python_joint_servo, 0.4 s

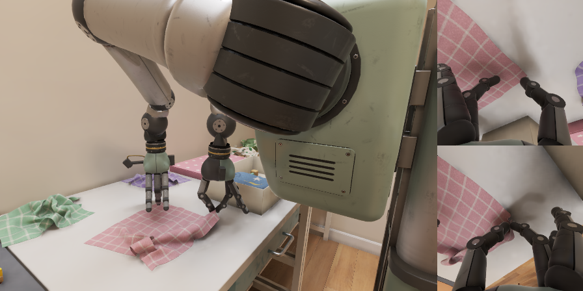R joints 109 17 -114 136 -66 -1 -20, 331 -71 50, 3 -1 -100, -70 -71 -1, 0, tips 0 -9 145, 23 77 145, 0 7 147, -23 84 143. L joints 110 -3 -127 85 -51 25 -44, 525 -40 36, -4 -3 -100, 72 -70 0, 35, tips 0 27 145, 23 -100 131, 0 -26 146, -23 -99 132. Torso joints 648. Base. Camera -17 461 352, 54 -82 -19, -83 -55 5
right.servo_j([1.908, 0.292, -1.988, 2.370, -1.150, -0.018, -0.351])
right.gripper.move(0.000)
right.move_thumb(0.000, -0.009, 0.145)
right.move_index(0.023, 0.077, 0.145)
right.move_middle(0.000, 0.007, 0.147)
right.move_ring(-0.023, 0.084, 0.143)
left.servo_j([1.922, -0.048, -2.216, 1.487, -0.897, 0.437, -0.776])
left.gripper.move(0.035)
left.move_thumb(0.000, 0.027, 0.145)
left.move_index(0.023, -0.100, 0.131)
left.move_middle(0.000, -0.026, 0.146)
left.move_ring(-0.023, -0.099, 0.132)
torso.move(0.648)
base.move(0.000, 0.000, 0.000)

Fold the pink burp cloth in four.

right.move_thumb(0.000, 0.006, 0.137)
right.move_index(0.023, 0.078, 0.145)
right.move_middle(0.000, -0.018, 0.133)
right.move_ring(-0.023, 0.089, 0.139)
left.servo_j([1.902, -0.054, -2.225, 1.477, -0.889, 0.426, -0.785])
left.gripper.move(0.033)
left.move_thumb(0.000, 0.026, 0.145)
left.move_index(0.023, -0.103, 0.129)
left.move_middle(0.000, -0.025, 0.146)
left.move_ring(-0.023, -0.101, 0.130)
